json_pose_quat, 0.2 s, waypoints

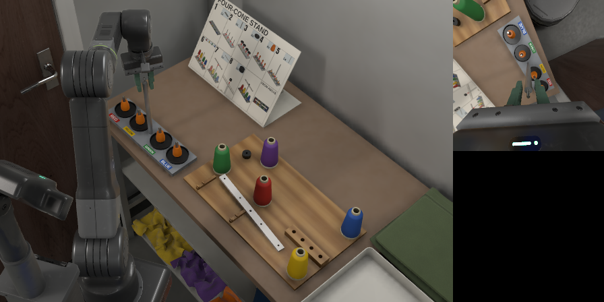R 603 98 223, 0 0 -100, -58 82 0, 25. Base. Camera -595 -490 1469, 63 18 -76, 28 -96 1
{"arm": {"position": [0.603, 0.098, 0.223], "rotation": [0.000, 0.304, -0.953, 0.000], "gripper": 0.025}, "base": [0.000, 0.000, 0.000]}

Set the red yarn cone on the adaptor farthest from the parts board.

{"arm": {"position": [0.603, 0.098, 0.243], "rotation": [-0.001, 0.303, -0.953, 0.000], "gripper": 0.062}}
